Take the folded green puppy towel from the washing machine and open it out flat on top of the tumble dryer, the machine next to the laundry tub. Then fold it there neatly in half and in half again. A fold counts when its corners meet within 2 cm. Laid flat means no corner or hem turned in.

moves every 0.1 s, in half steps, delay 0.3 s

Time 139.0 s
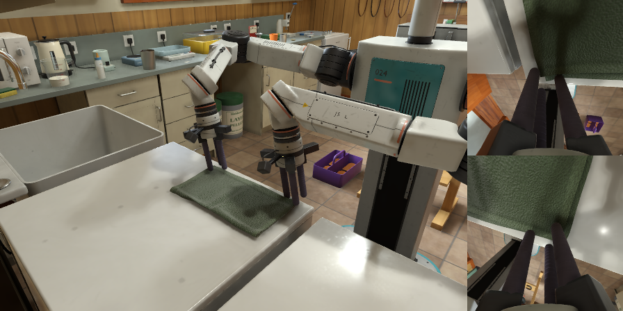C528 R488621456518597483405512471035e502547561 L539622415517598487422521559032e611566371

R518462490504526502507 L471464496498510504507e484494515
R522476486506532501500 L462476492500512504500e478504521
R523490484506536501503 L457488489502514505504
R523496484504536500500 L454496490502514505500
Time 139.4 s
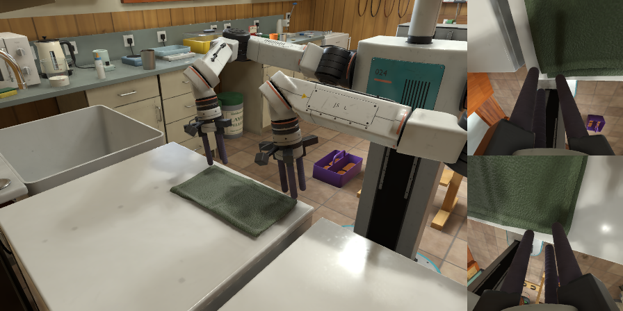C528 R489615455516597483403512479042e503546562 L536615415516598486424521561038e610562372

R523496484504536500504 L454494490499514506504e476502524
R524494485506538501500 L456494491499514506500
R524494487506538501504 L456494491501516507504
R524496485504536500500 L454496490501516507500
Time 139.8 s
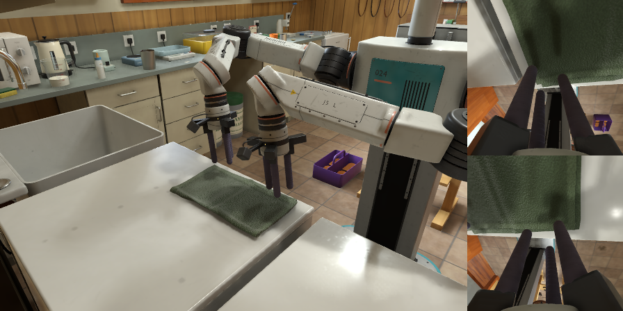C528 R493613452511598483401513506049e503543560 L526613412511598486430518569046e606564376

R523496484504536500503e495484476 L454494490499514506504
R522496486506536501500e496482474 L454494490499514506500
R524496487506536501504 L454494490499514506504
R524496485506538501500 L456494491501514507500
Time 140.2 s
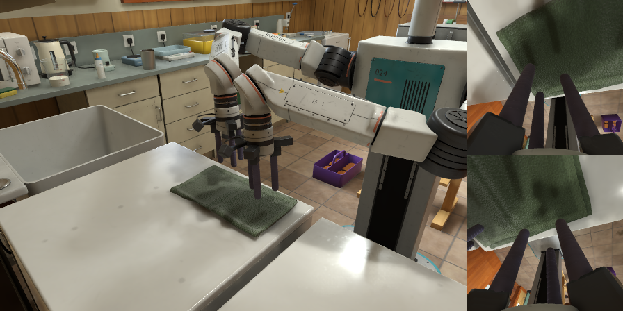C528 R498612448506599485407511535056e502538556 L515612410506599486438515577054e602566381

R524494485504538500504 L456492491501516507504e477516536
R524494485504536500500 L456494491499516506500e476512539
R524496487506536501504 L455496493499514506504e477506540
R524496487506538501500 L454494490501514507500e477500540
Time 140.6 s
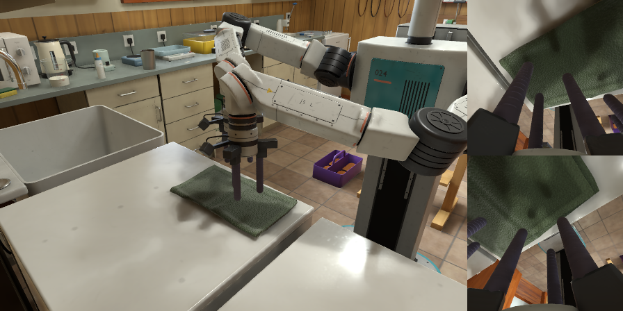C528 R503612445502599489421509561064e502532550 L504611408501599486446512583062e597568388

R524494485504538500503 L455494488501514507504
R524496485504536500500e505476460 L454494490499514508500
R522496486506534501500e505476460 L457492494499514508500
R518496489504528502500e507478466 L465494495499512506500
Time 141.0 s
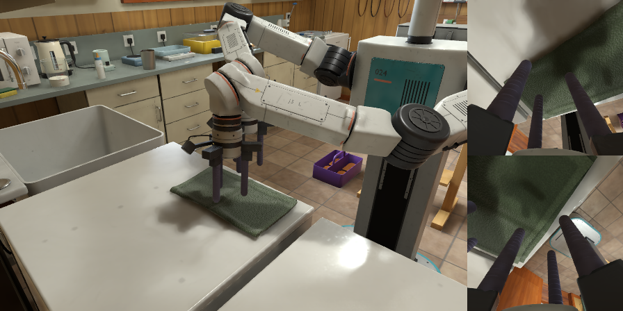C528 R507611442499600493442505581071e503525542 L493611406496599487456510589071e592569397

R515496491502520501500e505484478 L476494494500508504500
Re502494486 L491494496
R504496500500502500503 L500496500499502502503
R503498499
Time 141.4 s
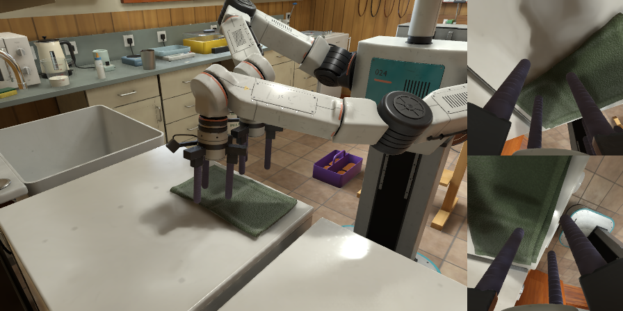C528 R511611439497600497463502593071e504518535 L484610404492599488464508593071e587565406

L504496500499500502500
hold
hold
hold
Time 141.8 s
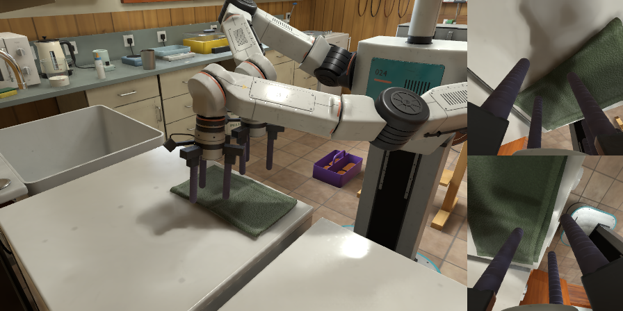C528 R512611438498600497465502594074e505517533 L483610404490599488465508593074e587564407

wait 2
L506498501
hold
R503498499
L505496502
hold
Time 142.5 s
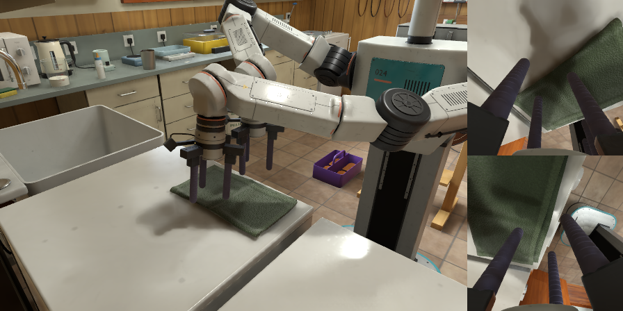C528 R512611438498600497465502594074e505517533 L483610404490599488465508593074e587564407

R502500501 L504500502
R498518505503500499500 L499518506503500499500
R493536510 L495536511
R494542508501502498500e487526494 L496544509
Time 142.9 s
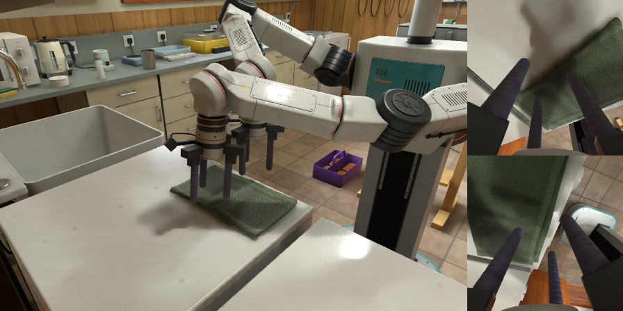C528 R512611438498600497465502594074e505517533 L483610404490599488465508593074e587564407

R498540505501502498500e487526490 L501542507501500498500
R502530501e491518487 L505530502503500499500
R504518500 L506516501
R504506500 L507506499
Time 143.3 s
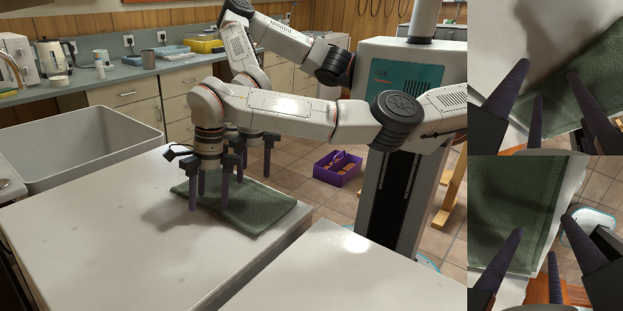C528 R510619440499600499466501594074e503520533 L482618406491599489465507593074e586566410

R502502501502500501490 L506502501500500500490
R501502498 L505502502
R499502497501500498490 L507502503500500500490
R497502497500500500490 L509502504500500500490
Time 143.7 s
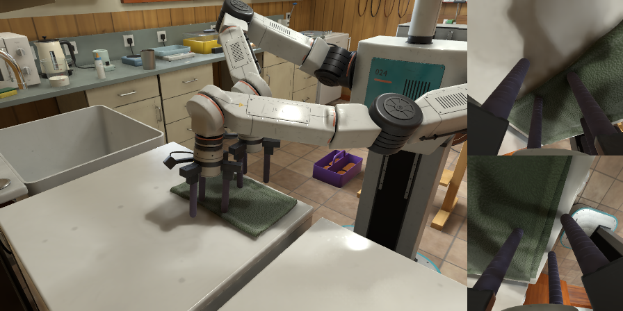C528 R510622440499600499466501594074e502522531 L482622406492599490465506593074e586568410

R497502497500500500490 L509502504501500498490
R498502495500500500490 L508502506501500498490
R498502495500500500490 L508502506501500498490
R498502495499500502490 L509502504503500499490
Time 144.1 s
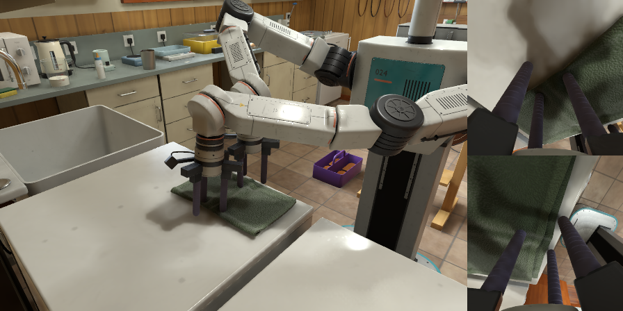C528 R510622439499600499466501594064e502522530 L483622407492599490465506594056e586568410

R497502497499500502490 L509502504502500501490
R497502497499500502490 L509502504500500500490
R497502497497500501490 L508502506501500498490
R501502498500500500490 L506502505501500498490
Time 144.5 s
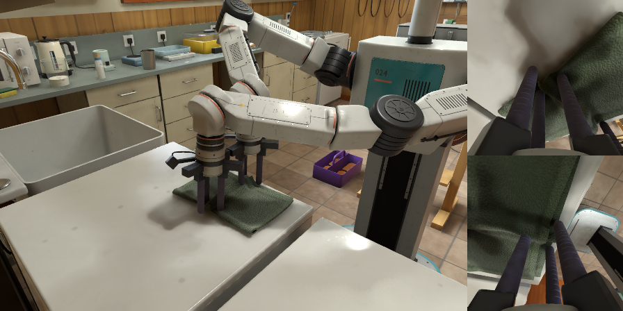C528 R509623438498600498466501594042e502522530 L483622408493599492465505594036e586569410

R502502501500500500490 L504502502500500500490
R502502501500500500490
R502502501500500500490 L504500500500500500492
R504502502503500499492 L504502500500500500492
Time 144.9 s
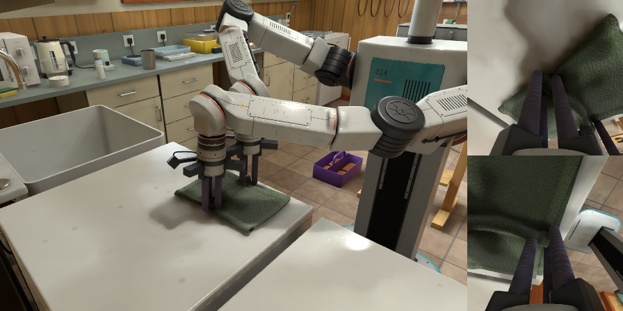C528 R508622437497600497466502594022e502522529 L484622409494599492465505594017e586569409

R504502502503500499493 L504502500500500500494
R502502501500500500494 L504500500500500500494
R504502502500500500494 L504502500500500500494
R503502503500500500494
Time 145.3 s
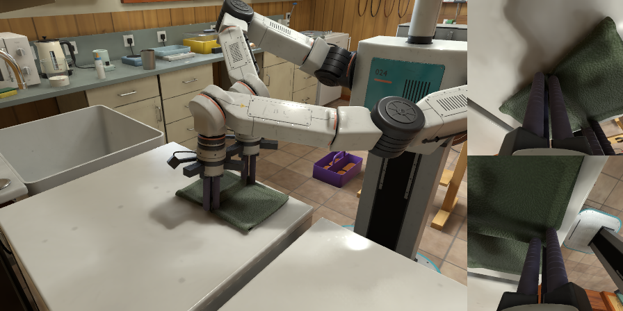C528 R508622437497600497466502594012e502522529 L484622409494599492466505594011e586569409

hold
hold
R502482501502498501500e501500498 L505482498499498502500
R502462501504496502500e504492502 L507460494501496503500
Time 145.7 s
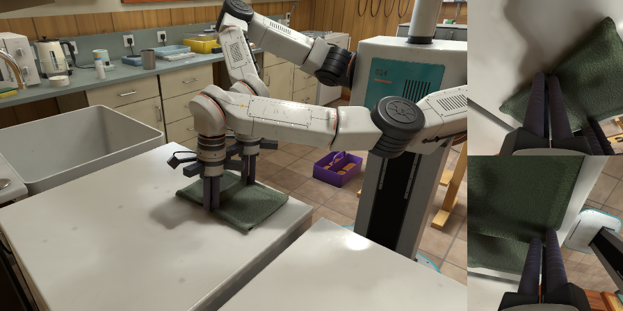C528 R508622437497600497466502594011e502522530 L484622409494600492466505594011e586569409

R501444498503494503500 L508442493501494503500
R499432497503492503500 L509432491502492505500
R495428496503486503500 L513428486502486505500
R489432491502478505500e507486499 L516430479503478503500
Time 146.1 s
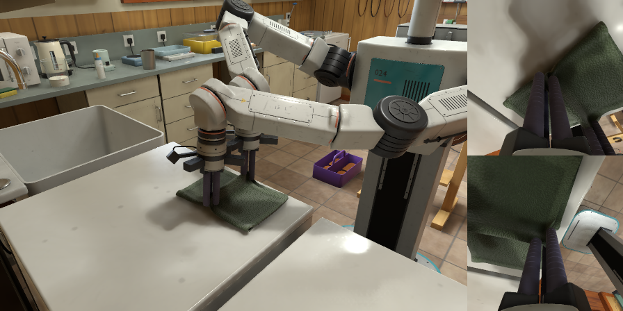C528 R508617437497600498464501593011e503521531 L484617408493599492464504593011e587568407

R482436485504470506500e503494493 L517436472505472504500
R477442483504466506500 L518442469505466504500e512464479
R475448482502464505500 L521448463505462504500e513466477
R475454482502462505500 L520452465505462504500
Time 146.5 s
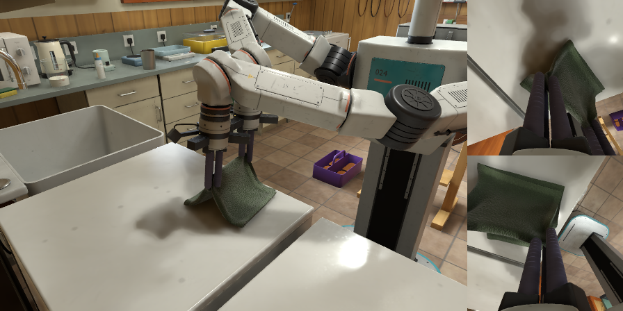C528 R505602435493600498452498588011e506516532 L486602404490599493451502587011e588561403

R472462479504462506500 L517462466503462503500
R468468473502462505500 L515468467502462505500
R464476468502462505500e491516472 L511476466502462505500
R462484463501462507500e490520469 L509482465502462505500
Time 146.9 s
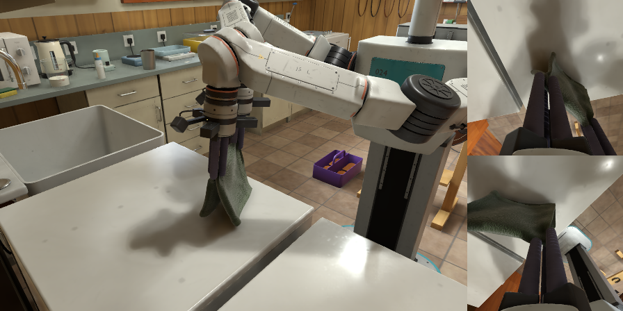C528 R499591431490600498430495571011e506514530 L490591396489599493429497570011e592554396

R459490460499462506500e490522465 L507492466502462505500
R457494459499462506500e489524462 L505496465500462504500
R458496457501462507500e489524460 L505496465500464504500
R458496457499462506500 L504496467501464507500
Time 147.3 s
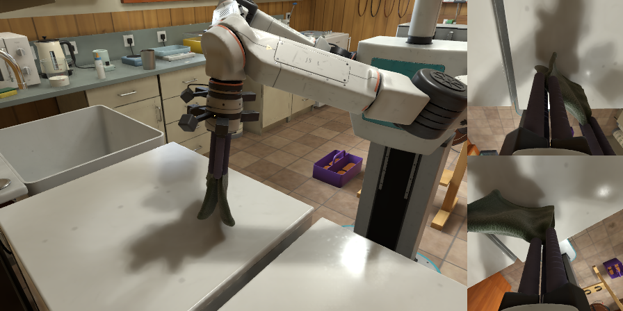C528 R490587423487599496412491547011e505516525 L491587388487599491412493547011e594551393

R458496457499462506500 L504496467501462507500
R458498457499462506500 L504496467499462506500
R460498458499466506500 L502498472499466506500e491500511
R463498461499470506500 L500498476499468506500e486504516
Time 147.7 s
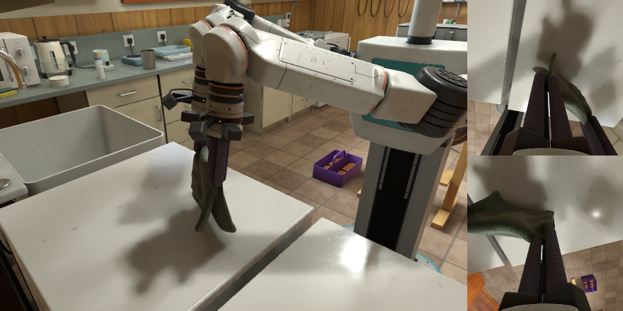C528 R480587414486599493403487520011e503521517 L491586380486598488403489520011e595549391

R467496466497472507500 L500500480498472504500e488500521
R473496468497474507500 L498498484498476504500e490494522
R474498471498476505500 L498498486498478505500
R476498470498478505500e498526466 L499498488498478505500
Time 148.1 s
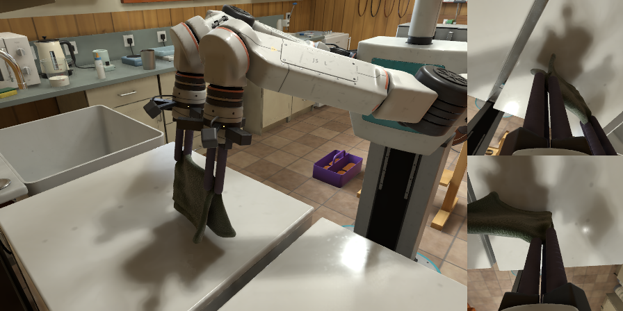C528 R470587404484598490401484496011e502525508 L490586374486598485401485494010e595548392

R479500473498482505500 L500498489498482505500
R482500481498486504500 L501498492498486504500
R493496490 L504498495499490502500
R501496498499498502500
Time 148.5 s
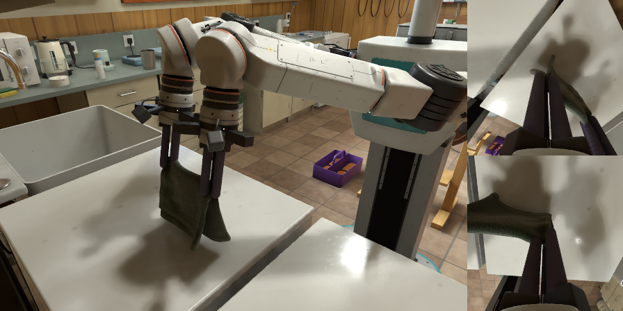C528 R464587397483597485404480479011e502529503 L489587371486597481404482478010e594547395

R504496502499498502500
L506498501
hold
hold
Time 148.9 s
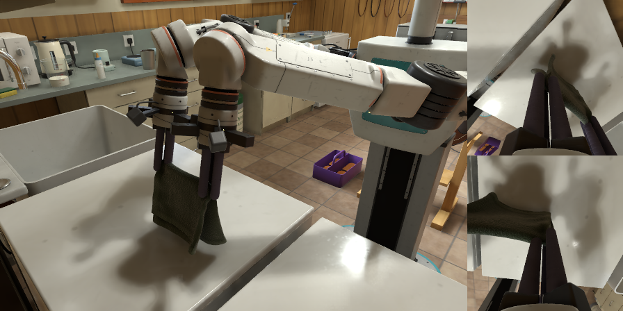C528 R462587395482597483406479475011e502531501 L488587370486597479405481474010e593547396

hold
hold
hold
hold
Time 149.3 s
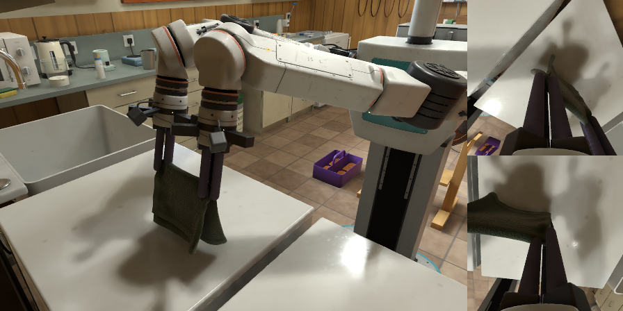C528 R462587396482597483406479475011e502531501 L488587370486597480405481474010e593547396

hold
hold
hold
hold
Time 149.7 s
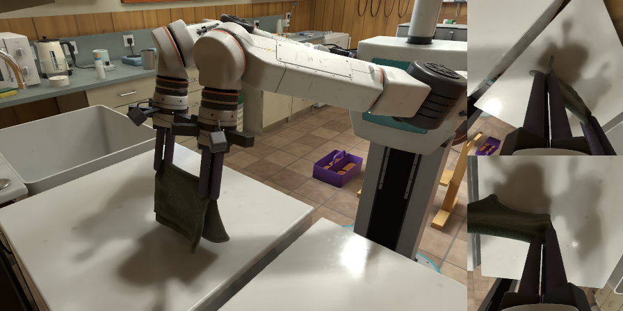C528 R462587396482597483406479475011e502531501 L488587370486597480405481474010e593547396

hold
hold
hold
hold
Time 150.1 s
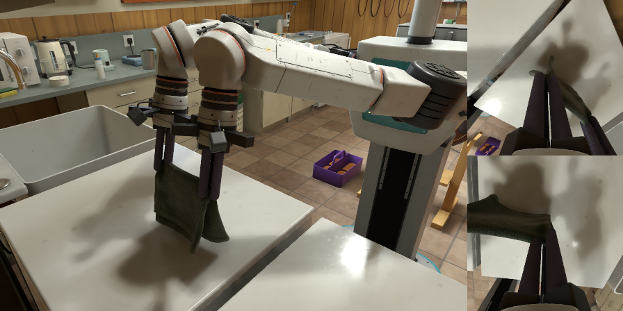C528 R462587396482597483406479475011e502531501 L488587370486597480405481474010e593547396

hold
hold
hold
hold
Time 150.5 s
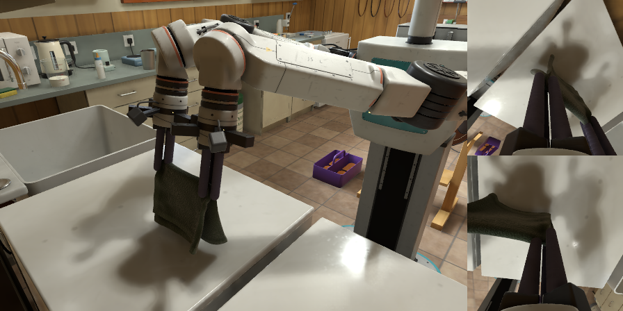C528 R462587396482597483406479475011e502531501 L488587370486597480405481474010e593547396

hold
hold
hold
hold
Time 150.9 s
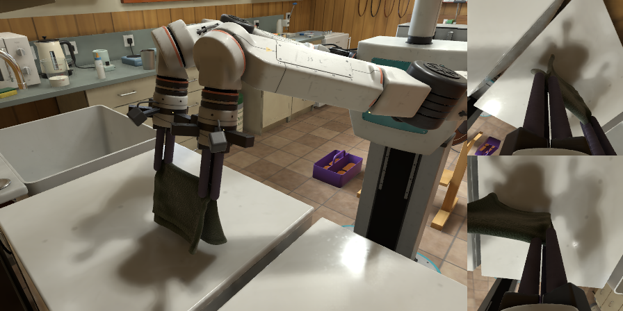C528 R462587396482597483406479475011e502531501 L488587370486597480405481474010e593547396

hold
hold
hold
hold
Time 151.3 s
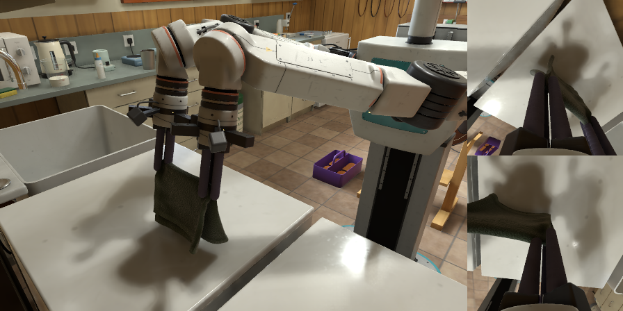C528 R462587396482597483406479475011e502531501 L488587370486597480405481474010e593547396

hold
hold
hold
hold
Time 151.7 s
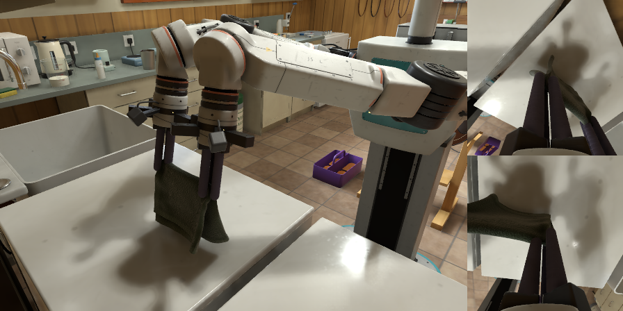C528 R462587396482597483406479475011e502531501 L488587370486597480405481474010e593547396

R507504503498498505500 L507504503498500505500
R510510507493498510500 L512510508492500507500
R512510508490500508500 L516512509491498509500
R516508514490500508500 L518510515491498509500
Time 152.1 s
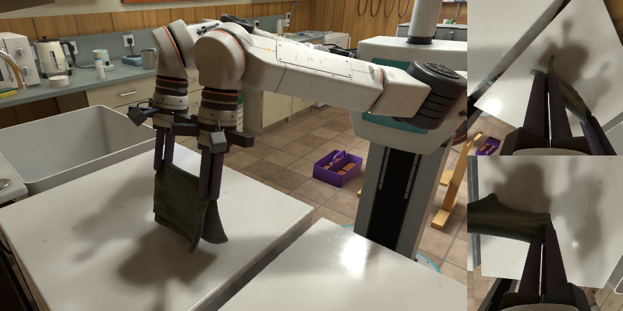C528 R462587396482597483406478475011e502531501 L488587370485597479406480474010e593547396

R524510524490498508500 L524512524491500509500
R531510529491498509500e489512550 L531512529491500509500e531522459
R536510536492500507500e491512549 L539510535492500507500e530520463
R539510540493500506500e495508550 L544510539493500506500e527512468
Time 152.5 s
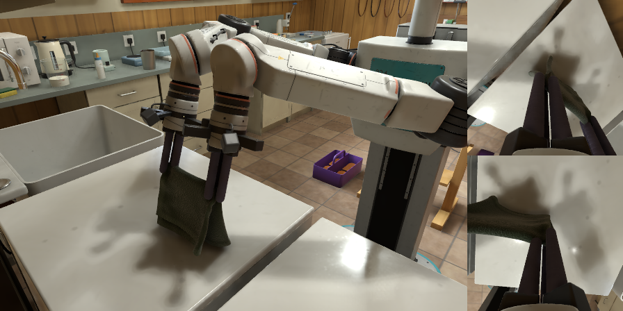C528 R465590398475594476408470476011e500531509 L491590373479594473407472475010e600551384

R542510543495500506500e496508549 L543510541496500505500e525508474
R542512543496500505500e497508545 L542512543497500503500e521506479
R543518541e498510539 L543518541e518506484
R541522540e499512532 L541520540499498502500e515508487
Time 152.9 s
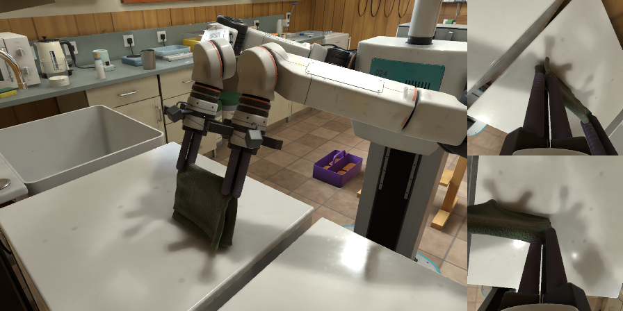C528 R472593406470591471410463478011e498533522 L499593381473591467409465478010e608554375

R536520536e500510529 L537520534e511508490
R531516529e499508522 L532518527e509506495
R519508517 L519508517
hold
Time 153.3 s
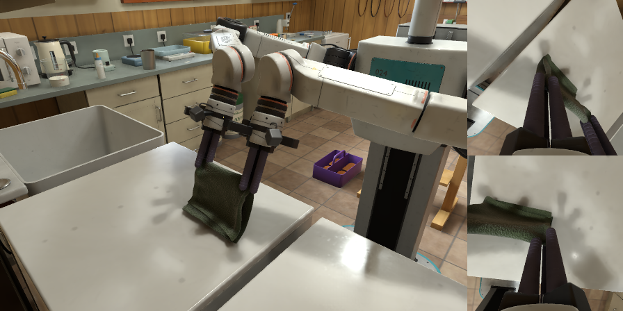C528 R481598416469590469410462479011e498534532 L508597390472590466410463478010e613555370

hold
R503498499499500502500 L503498499
hold
hold
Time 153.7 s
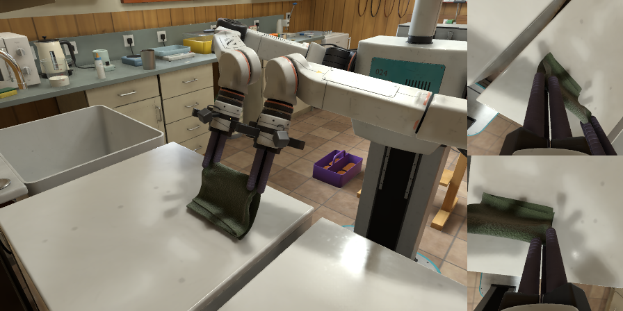C528 R484600419469590470410462479011e498535536 L511600393472590466410464477010e614555369

hold
hold
hold
L501498498
hold
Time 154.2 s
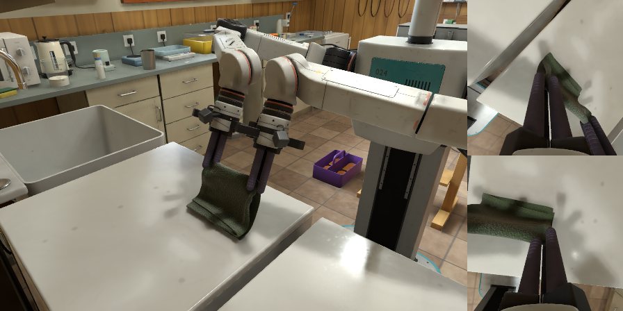C528 R484600419469590469410462479011e498535536 L511600393472590466410464477010e614555369

L502496501
hold
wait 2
R511508509 L511510509500500500500
R520520518502500501500 L522522519
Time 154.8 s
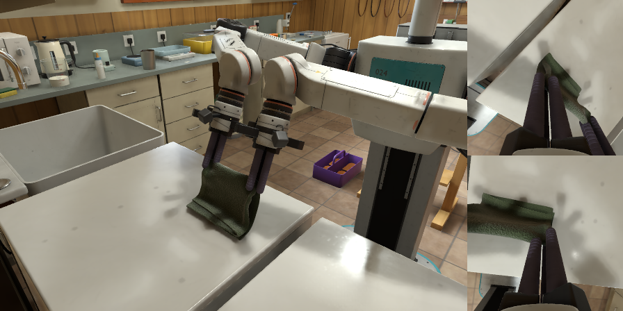C528 R484600419469590469410462479011e498535536 L510600393472590466410464477010e614555369

R527530528503500499500 L530530527501500498500e504520495
R534536533503500497500 L534536533503500497500
R535538533503500497500 L534538533503500497500
R534536533504500495500 L534536533504500495500
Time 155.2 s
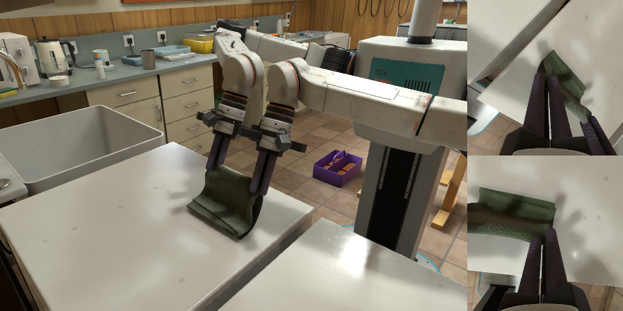C528 R487603421469590470410462479011e498536537 L513603396473590466409464478010e615556368

R534536533505500494500 L534536533505500494500e501518498
R534532533507500494500 L532532532507500494500e503522497
R530530531508500493500 L533530530508500493500e503516497
R529524528510500492500 L530524527509500491500e500512500
